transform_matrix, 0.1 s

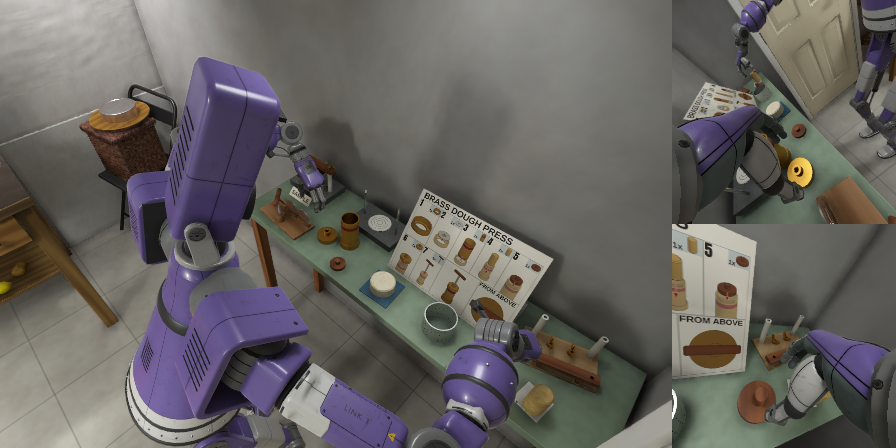R 565 -365 975, 7 16 -98, 91 -41 0, 71, tips 15 4 124, 24 90 125, 6 90 125, -10 40 66. L 426 322 1018, 0 0 -100, -9 100 0, 75, tips 15 -2 124, 24 -92 125, 7 -91 125, -10 -40 66. Base. Camera -5 -516 1854, 38 60 -71, 84 -54 -1
right matrix: 0.402 0.913 0.073 0.565 0.898 -0.409 0.163 -0.365 0.179 0.000 -0.984 0.975; gripper: 0.071; thumb: 0.015 0.004 0.124; index: 0.024 0.090 0.125; middle: 0.006 0.090 0.125; ring: -0.010 0.040 0.066
left matrix: -0.996 -0.090 0.002 0.426 -0.090 0.996 0.002 0.322 -0.002 0.001 -1.000 1.018; gripper: 0.075; thumb: 0.015 -0.002 0.124; index: 0.024 -0.092 0.125; middle: 0.007 -0.091 0.125; ring: -0.010 -0.040 0.066
base: 0.000 0.000 0.000

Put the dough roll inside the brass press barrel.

right matrix: 0.414 0.909 0.047 0.571 0.904 -0.417 0.097 -0.423 0.108 0.002 -0.994 0.976
left matrix: -0.996 -0.090 0.002 0.426 -0.090 0.996 0.002 0.322 -0.002 0.002 -1.000 1.018
